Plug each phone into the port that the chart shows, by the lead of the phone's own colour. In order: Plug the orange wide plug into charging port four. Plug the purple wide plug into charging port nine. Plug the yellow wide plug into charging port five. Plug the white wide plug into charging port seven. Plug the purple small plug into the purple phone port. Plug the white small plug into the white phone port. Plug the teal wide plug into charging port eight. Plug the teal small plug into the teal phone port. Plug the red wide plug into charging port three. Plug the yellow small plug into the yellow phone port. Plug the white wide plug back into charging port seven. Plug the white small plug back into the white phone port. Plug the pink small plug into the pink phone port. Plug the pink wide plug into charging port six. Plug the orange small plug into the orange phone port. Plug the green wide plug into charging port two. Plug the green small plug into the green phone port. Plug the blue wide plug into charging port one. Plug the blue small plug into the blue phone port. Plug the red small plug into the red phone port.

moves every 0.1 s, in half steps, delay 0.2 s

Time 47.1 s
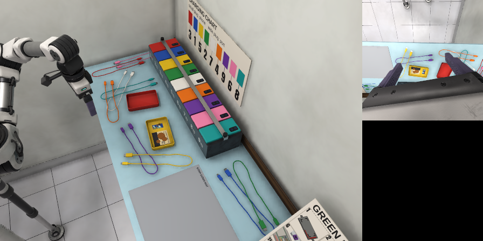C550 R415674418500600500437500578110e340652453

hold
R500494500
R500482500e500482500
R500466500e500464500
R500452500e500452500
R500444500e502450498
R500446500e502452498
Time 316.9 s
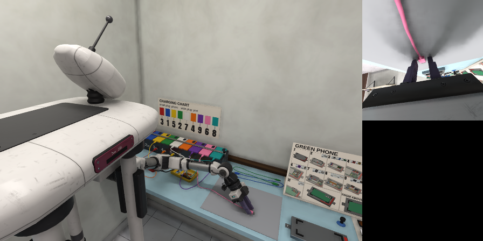C520 R590686439553576463558499582027e476653496

hold
hold
hold
R496480502500498500500
R490460507502494501500e497474513
R474442521504478505500
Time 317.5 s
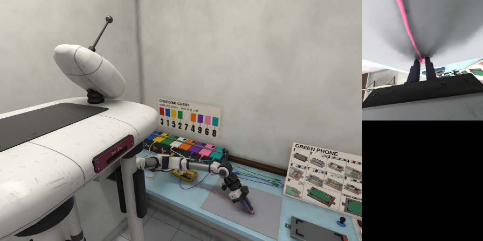C520 R590686439553576463558499582015e476653496

R458436531506462512500
R446432541507448518500
R440430545505442519500
R438428548504438521500e496436522
R437428550503436522500e501432518
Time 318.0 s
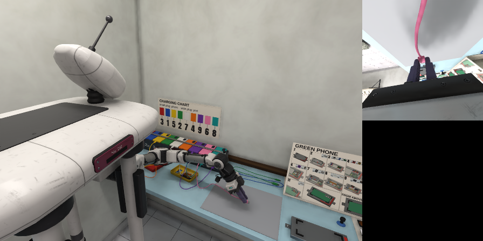C520 R582672445555581480536499593015e473644501

R427432555500436523500e495436516
R418438558499438522500e486448515
R405450565497442520500e464462520
R395464568495448516500e437454527
R388476570495454514500e410446532
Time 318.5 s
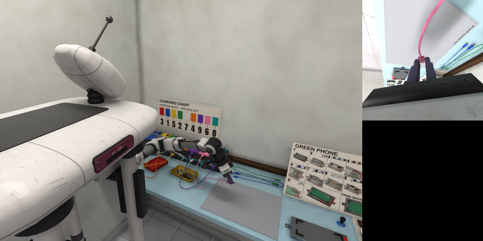C520 R564654458543590509481499598015e471629506

R386484569496458512500e394434530
R385488568494460511500
R385488568494460511500e377436512
R386490569493460510500e371446504
R386490569494462508500e369454493
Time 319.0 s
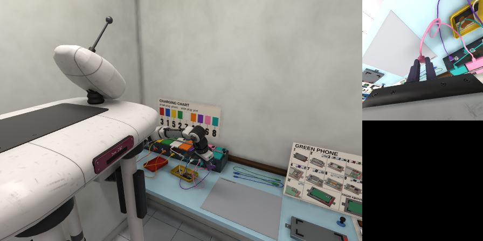C520 R536648475528594520444499583015e448618513

R391498567494468505500e368470482
R396504567498474503500e374484474
R402514566499480502500e383512468
R407520565500484500500
R409524566503486500500
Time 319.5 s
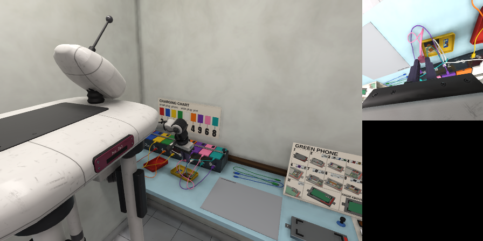C520 R507646493516596523421499562015e414608510

R412526566504488498500
R425534571507488498500
R444542576511490496500e433536456
R470552575515494494500e453536466
R492554572517498491500e471540475
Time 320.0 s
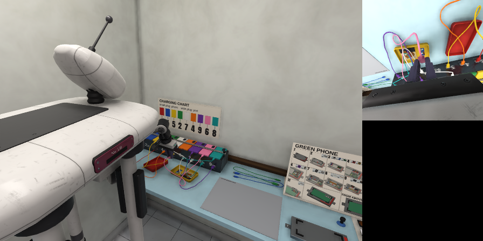C520 R485653510515595526414499552015e388618499

R506546558514500491500e485534486
R507534540513500493500
R506520522
hold
hold
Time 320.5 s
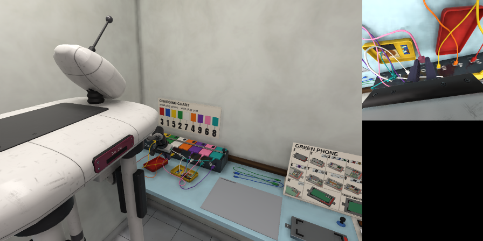C520 R481665526520590538413499549015e381626493

hold
hold
R504508508505500496500
R508518516510500493500
R512532527519498489500
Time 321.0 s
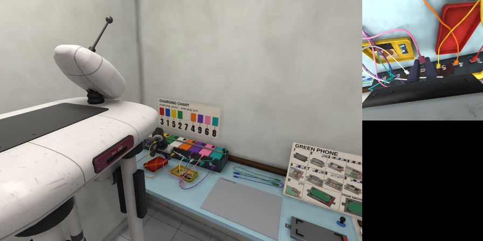C520 R481666527521590539413498549015e381627493

R519536535523498487500
R528534539521498489500
R534526541517500491500e518528506
R538518542512500494500e523516515
R540512540508500496500e530512520
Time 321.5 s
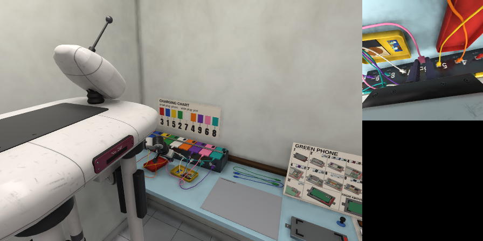C520 R486674535528580553412498548015e380636491

R542508537505500496500e537510524
R540508533504500498500e536508522
R537506528e534504521
R535504524e533502520
R527502523e528502516
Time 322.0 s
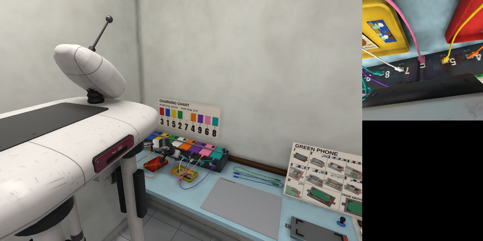C520 R497677545530576558413498548015e389639496

R521502521e519500512
R510500513e508498506
R504500505
hold
hold
